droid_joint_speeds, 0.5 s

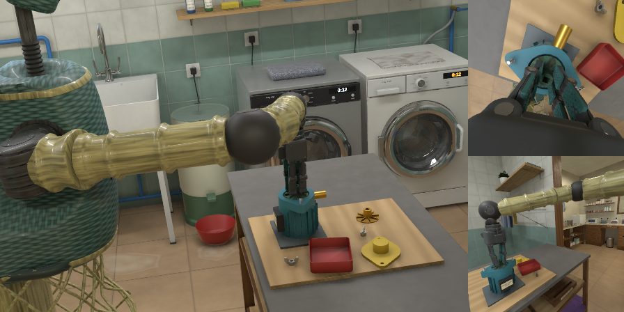R joints 98 14 78 99 96 79 67, 673 149 163, -1 0 -100, 28 -96 0, 21. Torso joints 734. Camera 630 -1586 934, -7 93 -36, 100 4 -9

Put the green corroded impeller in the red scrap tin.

[0.01, 0.00, -0.01, 0.00, 0.02, 0.00, 0.10, 1.00, 0.000]
